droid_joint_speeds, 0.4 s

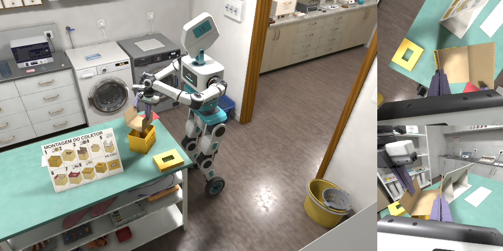R joints 54 23 -43 110 -138 63 28, 592 26 273, 67 63 -40, 63 -76 -14, 2. L joints 100 28 -79 77 -91 102 87, 562 167 250, 14 1 -99, 62 -78 8, 2. Torso joints 390. Base. Camera 1104 1588 1348, -41 -68 -61, -86 51 1

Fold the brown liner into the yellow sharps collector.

[0.05, -0.09, -0.13, 0.00, -0.20, 0.06, -0.02, 1.00, -0.01, -0.05, -0.04, -0.10, -0.01, 0.06, 0.00, 1.00, 0.000, 0.000, 0.000, 0.000]
